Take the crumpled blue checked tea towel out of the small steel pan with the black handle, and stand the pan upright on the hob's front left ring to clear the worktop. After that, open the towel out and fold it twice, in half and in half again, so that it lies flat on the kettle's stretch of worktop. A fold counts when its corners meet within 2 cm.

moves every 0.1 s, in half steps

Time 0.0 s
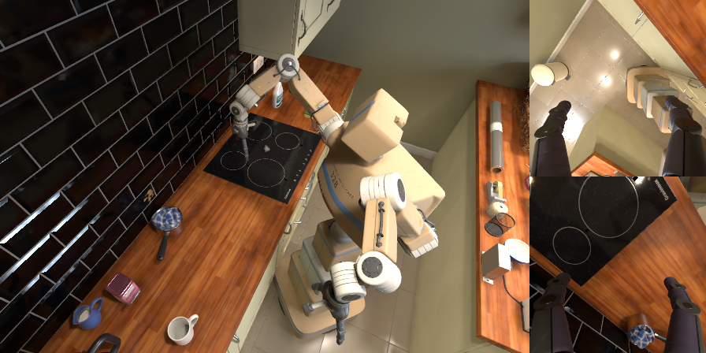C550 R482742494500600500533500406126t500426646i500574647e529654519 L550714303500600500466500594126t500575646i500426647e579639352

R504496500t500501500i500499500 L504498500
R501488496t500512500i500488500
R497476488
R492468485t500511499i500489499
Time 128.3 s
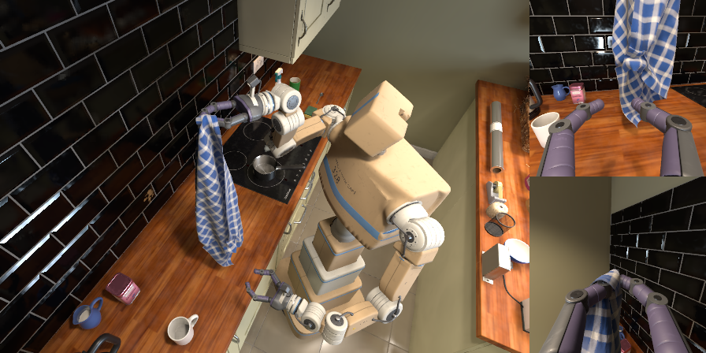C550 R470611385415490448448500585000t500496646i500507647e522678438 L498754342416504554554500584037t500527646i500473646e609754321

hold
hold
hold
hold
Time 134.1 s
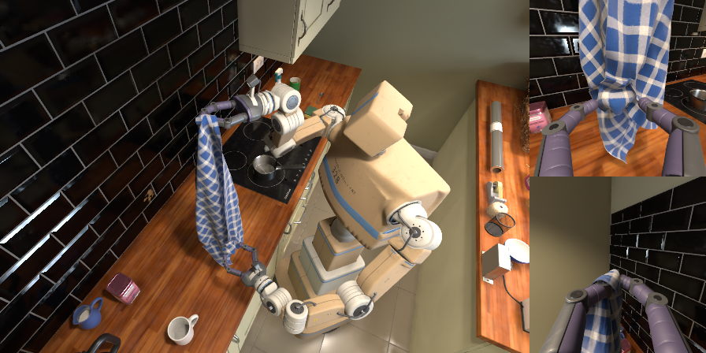C550 R469612385415490448448500585000t500496646i500507647e522678438 L480745363434507575575500566055t500536646i500465646e580738320

hold
hold
hold
hold
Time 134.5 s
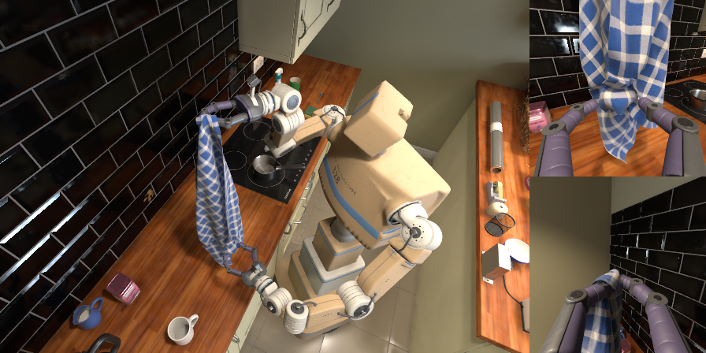C550 R470611385415490448448500585000t500496646i500507647e522678438 L481745362434507575575500566055t500536646i500465646e580738320

hold
L497500508t500495500i500504500
L492502515
L488502520i500504500
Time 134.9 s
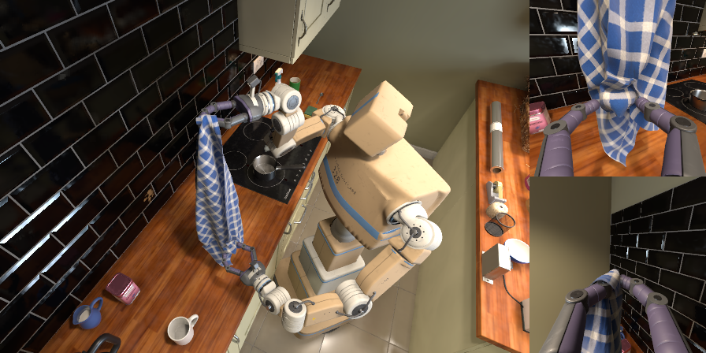C550 R470611385415490448448500585000t500496646i500507647e522678438 L479746364434507575575500566048t500532646i500468646e579738321

R503498506 L490504517t500495500i500504500
L496500513t500495500i500504500
Li500504500
Lt500495500i500504500
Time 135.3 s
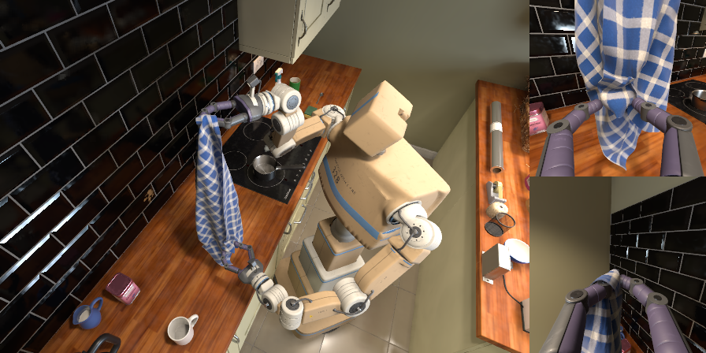C550 R470612385415490448448500585000t500496646i500507647e522678438 L478746366434507575575500566039t500527646i500472646e578737322

Lt500496500i500504500
Lt500496500i500504500
Lt500496500i500504500
Lt500496500i500504500
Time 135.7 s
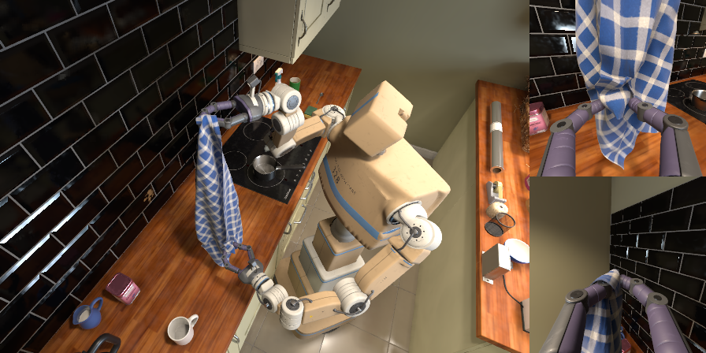C550 R470612385415490448448500585000t500496646i500507647e522678438 L478746365434507575575500566029t500522646i500476646e578737322

Lt500496500i500504500
Lt500496500i500504500
Lt500496500i500498500
Lt500496500
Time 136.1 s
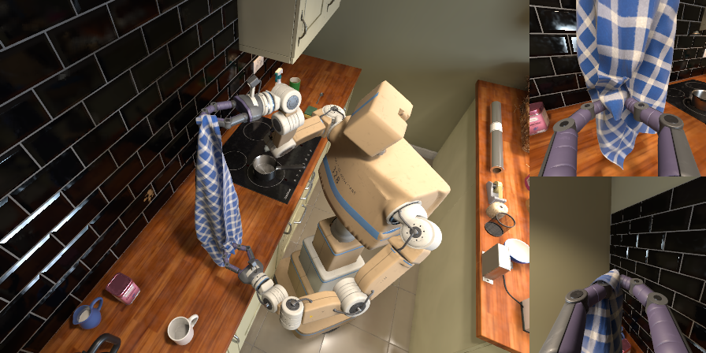C550 R470612385415490448448500585000t500496646i500507647e522678438 L478746365434507575575500566022t500517646i500478646e578737322

Lt500496500
Lt500496500
Lt500496500
Lt500496500
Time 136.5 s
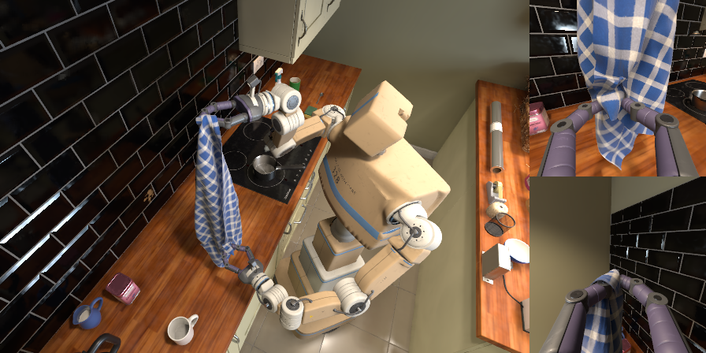C550 R470612385415490448448500585000t500496646i500507647e522678438 L478746365434507575575500566020t500512646i500476646e578737322

Lt500496500
Lt500496500
Lt500496500
Lt500496500
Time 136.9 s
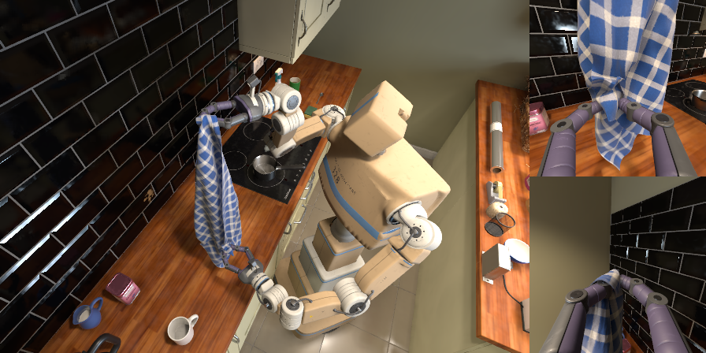C550 R470612385415490448448500585000t500496646i500507647e522678438 L478746365434507575575500566015t500508646i500476646e578737322

Lt500496500
Lt500496500
Lt500496500
Lt500499500i500501500
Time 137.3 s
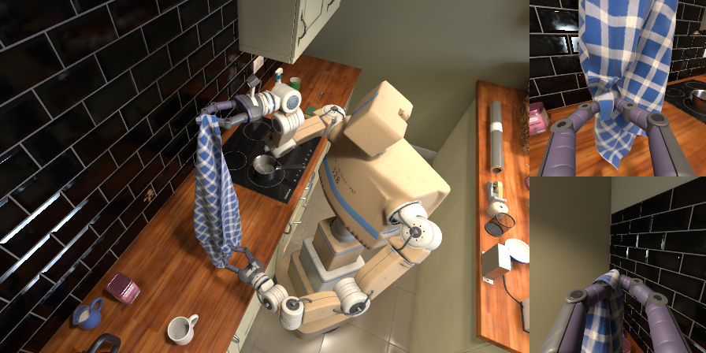C550 R470612385415490448448500585000t500496646i500507647e522678438 L478746365434507575575500566010t500503646i500476646e578737322

Lt500491495i500516495
Lt500483489i500530488
Lt500478485i500535482
Lt500480487i500531484
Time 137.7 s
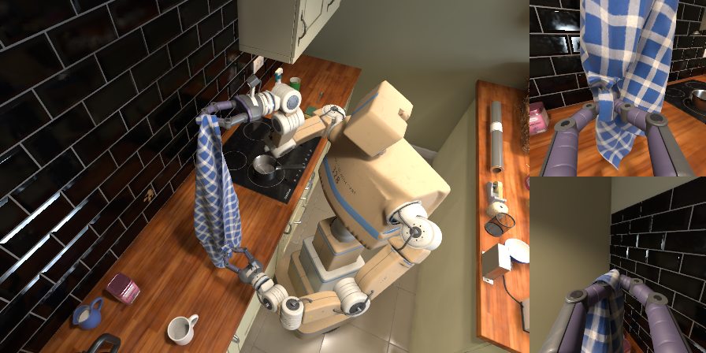C550 R470612385415490448448500585000t500496646i500507647e522678438 L478746365434507575575500566000t500499643i500483644e578737322

hold
hold
hold
hold
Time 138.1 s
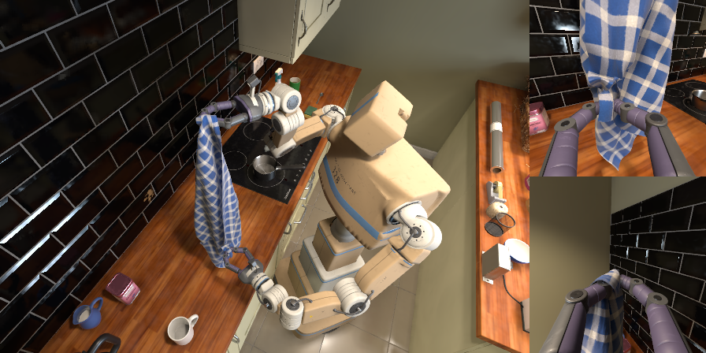C550 R470612385415490448448500585000t500496646i500507647e522678438 L478746365434507575575500566000t500499643i500483644e578737322

hold
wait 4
L503498506
L503502506
L504506503
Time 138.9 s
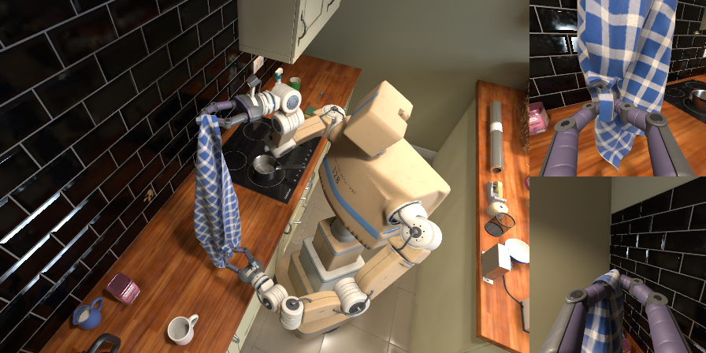C550 R470612385415490448448500585000t500496646i500507647e522678438 L478747366434507575575500566000t500499643i500483644e578737322

L504508503
L504510503
L502510504
L502508502
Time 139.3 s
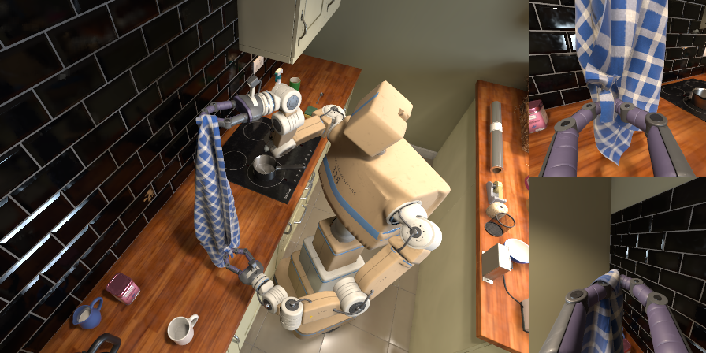C550 R470612385415490448448500585000t500496646i500506647e522678438 L478749366434507575575499566000t500499643i500483644e578737322

L502508502
L502508504
L502508504
L504508503
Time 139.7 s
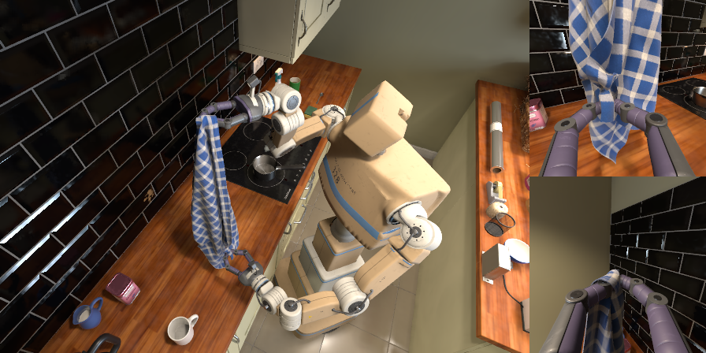C550 R470612385415490448448500585000t500496646i500506647e522678438 L478752366434507575575500566000t500499643i500483644e577737322

L504510503
L504510503
L502510504
R502498504 L504496503
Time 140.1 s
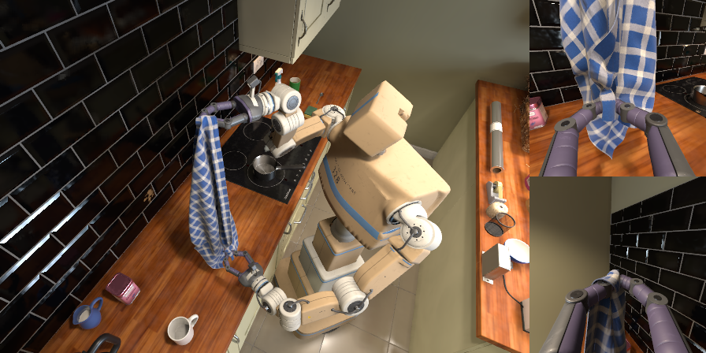C550 R470612385415490448448500585000t500496646i500506647e522679438 L478754366434506575575500566000t500499643i500483644e577737323

L504492503
hold
hold
hold
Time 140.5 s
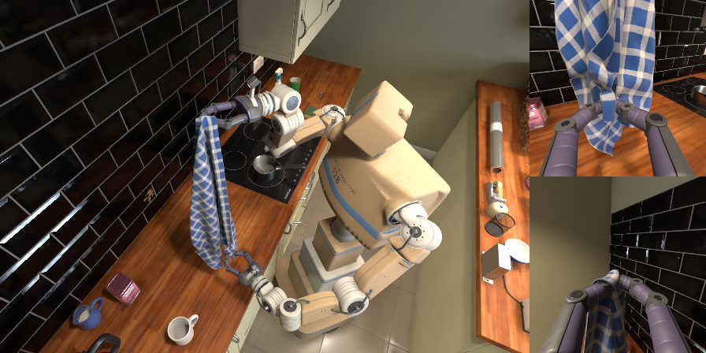C550 R469612384415490448448500585000t500496646i500506647e522679438 L478753366434506575575500566000t500499643i500483644e577737322

hold
hold
hold
hold
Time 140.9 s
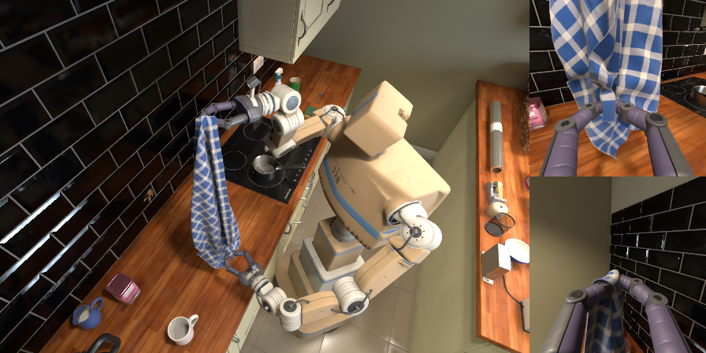C550 R469612384415490448448500585000t500496646i500506647e522679438 L478753366434506575575500566000t500499643i500483644e577737322

hold
hold
hold
hold
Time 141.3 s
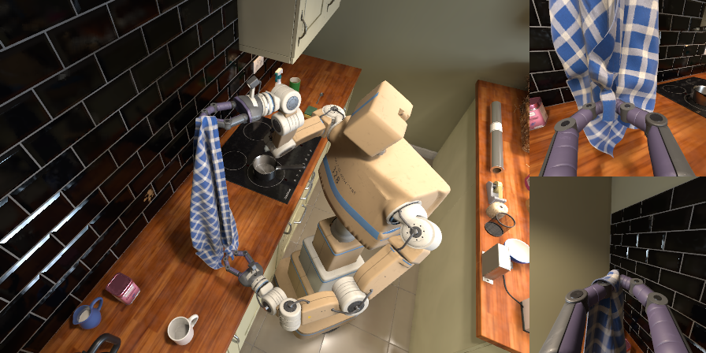C550 R469612384415490448448500585000t500496646i500506647e522679438 L478753366434506575575500566000t500499643i500483644e577737322

hold
hold
hold
hold
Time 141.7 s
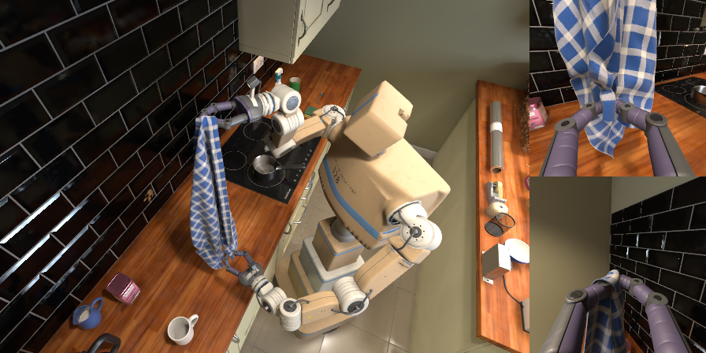C550 R469612384415490448448500585000t500496646i500506647e522679438 L478753366434506575575500566000t500499643i500483644e577737322

hold
hold
hold
hold
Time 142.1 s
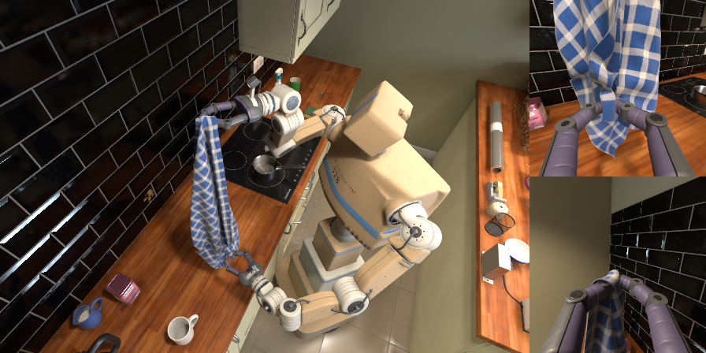C550 R469612384415490448448500585000t500496646i500506647e522679438 L478753366434506575575500566000t500499643i500483644e577737322

hold
hold
hold
L504500503
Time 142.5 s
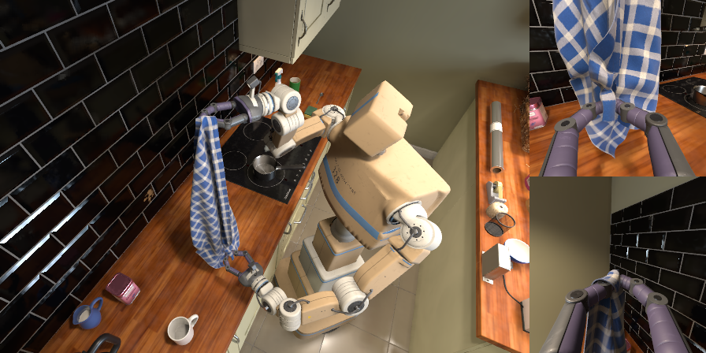C550 R469612384415490448448500585000t500496646i500506647e522679438 L478753366434506575575500566000t500499643i500483644e577737322

L504504503
L504508503
L504510503
L504512503
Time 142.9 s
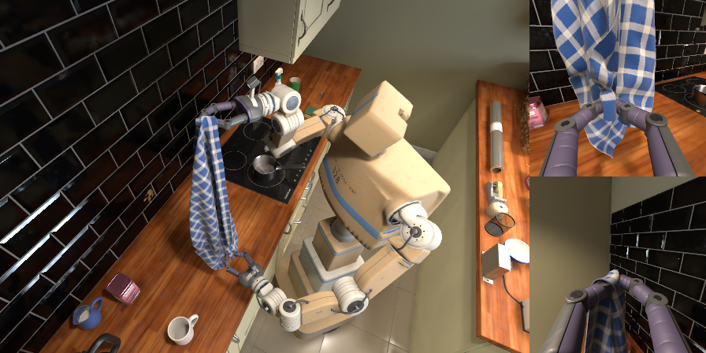C550 R469612384415490448448500585000t500496646i500506647e522679438 L478755365434506575575500566000t500499643i500483644e577737323

L505512505
L505512505
R502498504 L504494503500500500500
hold
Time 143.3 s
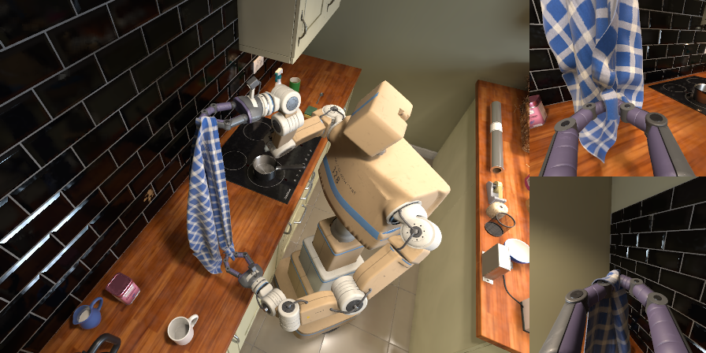C550 R469613384415490448448499585000t500496646i500506647e521679438 L477756366434506575575500566000t500499643i500483644e576736323

hold
hold
hold
R505496505500500500500
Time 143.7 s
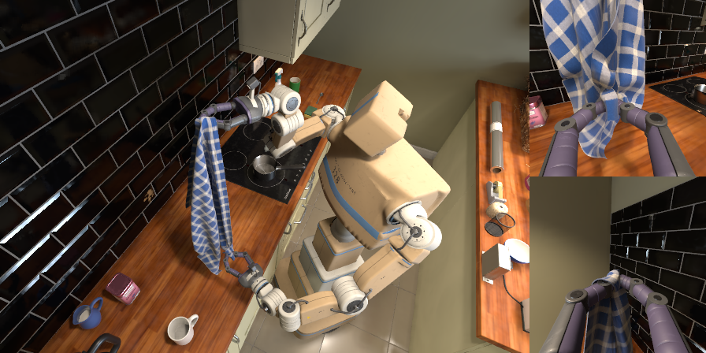C550 R469613384415490448448500585000t500496646i500506647e521679438 L477755365434506575575500566000t500499643i500483644e576736323

hold
hold
hold
hold
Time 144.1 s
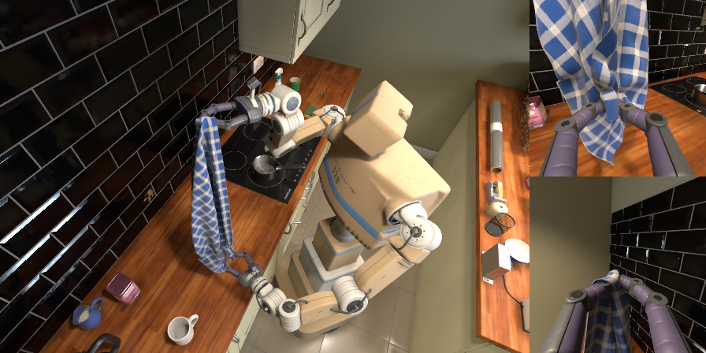C550 R470613384415490448448499585000t500496646i500506647e521679438 L477755365434506575575500566000t500499643i500483644e576736323

hold
hold
hold
hold
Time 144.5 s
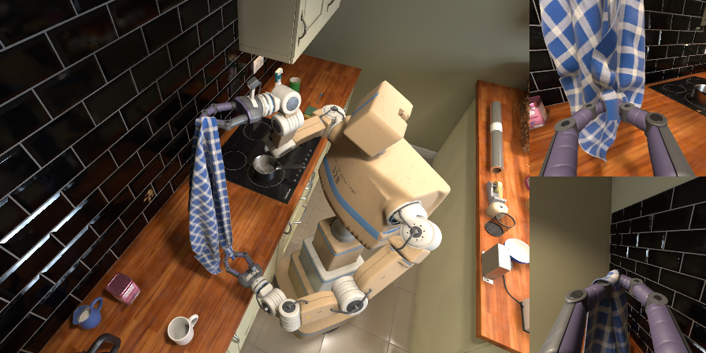C550 R470613384415490448448499585000t500496646i500506647e521679438 L477755365434506575575500566000t500499643i500483644e576736323

hold
hold
hold
hold
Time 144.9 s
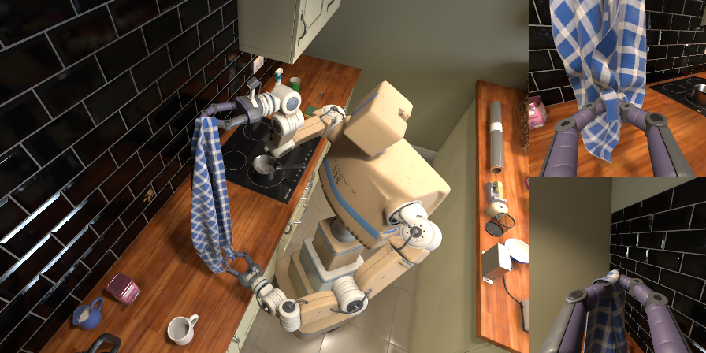C550 R470613384415490448448499585000t500496646i500506647e521679438 L477755365434506575575500566000t500499643i500483644e576736323

hold
hold
hold
hold
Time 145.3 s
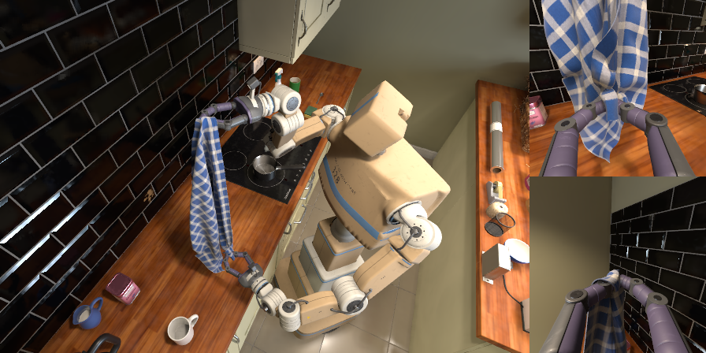C550 R470613384415490448448499585000t500496646i500506647e521679438 L477755365434506575575500566000t500499643i500483644e576736323

hold
hold
hold
hold
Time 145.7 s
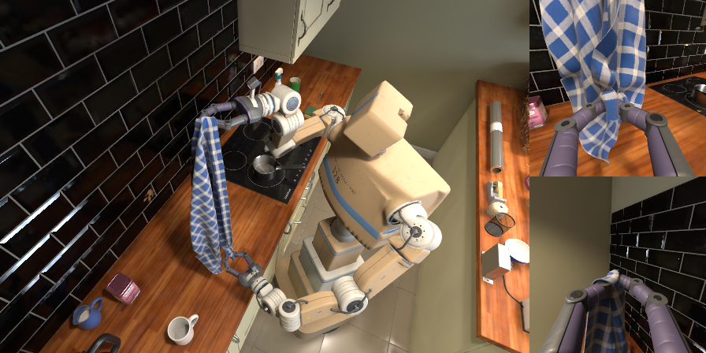C550 R470613384415490448448499585000t500496646i500506647e521679438 L477755365434506575575500566000t500499643i500483644e576736323

hold
hold
hold
hold
